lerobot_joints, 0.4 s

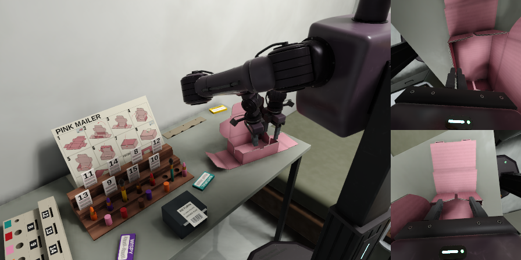R joints 60 29 -92 87 -71 -25 55, 425 -104 854, 0 0 -100, -100 1 0, 65. L joints 63 28 -97 98 -65 -19 48, 372 34 881, -4 -17 -98, 96 -27 1, 4. Torso joints 860. Base. Camera -390 720 1606, 74 -38 -55, -46 -89 -1
{"right_j1.pos": 60.3, "right_j2.pos": 29.1, "right_j3.pos": -92.3, "right_j4.pos": 87.1, "right_j5.pos": -70.7, "right_j6.pos": -24.9, "right_j7.pos": 54.5, "right_grip.pos": 59, "left_j1.pos": 63.4, "left_j2.pos": 28.4, "left_j3.pos": -96.7, "left_j4.pos": 98.1, "left_j5.pos": -64.7, "left_j6.pos": -19.4, "left_j7.pos": 47.9, "left_grip.pos": 4, "t1.pos": 859.8, "forward.pos": 0.0, "left.pos": 0.0, "turn_left.pos": 0.0}

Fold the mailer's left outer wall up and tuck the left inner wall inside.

{"right_j1.pos": 59.6, "right_j2.pos": 29.0, "right_j3.pos": -93.0, "right_j4.pos": 86.4, "right_j5.pos": -69.7, "right_j6.pos": -25.3, "right_j7.pos": 54.0, "right_grip.pos": 59, "left_j1.pos": 72.3, "left_j2.pos": 32.2, "left_j3.pos": -104.6, "left_j4.pos": 98.4, "left_j5.pos": -69.5, "left_j6.pos": -16.1, "left_j7.pos": 20.9, "left_grip.pos": 0, "t1.pos": 858.4, "forward.pos": -0.1, "left.pos": 0.0, "turn_left.pos": 0.0}
